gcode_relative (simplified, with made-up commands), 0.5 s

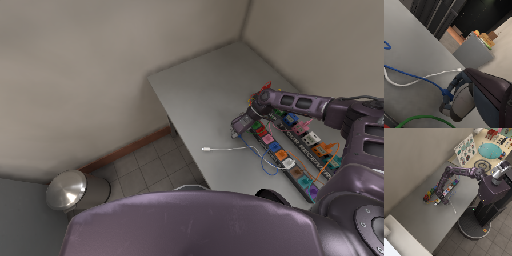R 389 -200 821, -1 2 -100, -53 85 2, 3, tips 15 27 89, 15 48 91, 6 37 56, -8 33 51, -18 33 46. Base. Head 0 63. Camera 114 -3 1433, 45 0 -89, 0 -100 0

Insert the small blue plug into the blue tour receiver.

G91 G1 X0.0 Y0.1 Z18.9 A0.0 B0.0 C0.0 S0.0
M100 (middle) 0.0 1.0 -2.0
M100 (ring) 0.1 0.3 -2.7
M100 (little) -0.5 1.8 -2.7
